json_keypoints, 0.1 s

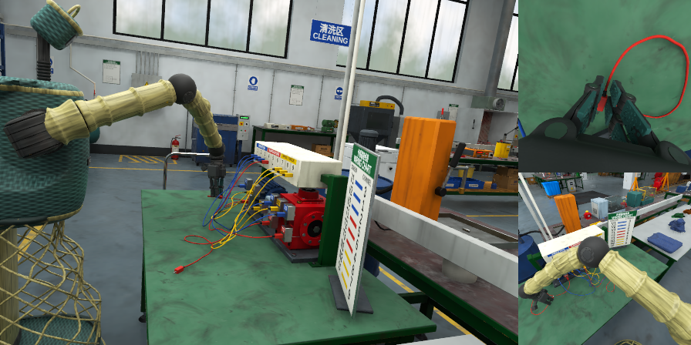R 763 261 62, 7 -8 -99, 79 62 0, 13. Base. Camera 390 -1522 533, 31 93 -18, 95 -29 10
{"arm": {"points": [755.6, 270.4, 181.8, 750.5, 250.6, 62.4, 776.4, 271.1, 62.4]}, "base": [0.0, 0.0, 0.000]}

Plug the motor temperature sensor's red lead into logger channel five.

{"arm": {"points": [736.2, 230.0, 225.6, 736.6, 214.9, 106.2, 751.4, 228.7, 106.2]}, "base": [0.0, 0.0, 0.001]}
